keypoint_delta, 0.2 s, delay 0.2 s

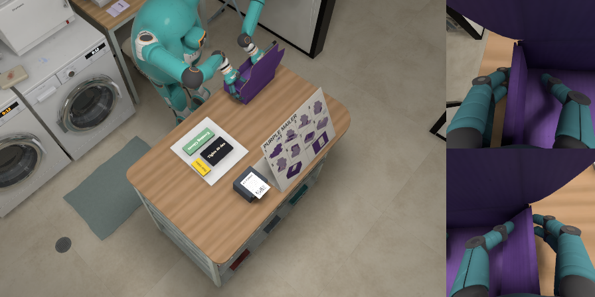R 53 1637 1230, 56 68 -47, -67 4 -74, 29, tips 0 -19 145, 12 26 147, -12 29 147. L 199 1668 1399, 61 73 -30, -61 19 -77, 34, tips 0 43 146, 12 -9 146, -12 -7 145. Base. Camera 2575, -3 87 48, 100 4 0

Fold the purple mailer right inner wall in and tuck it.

R504511498474506477504500512t500512496i500488497m500490498 L498511499494506502501500508t500508501i500502499m500503499 B500500500
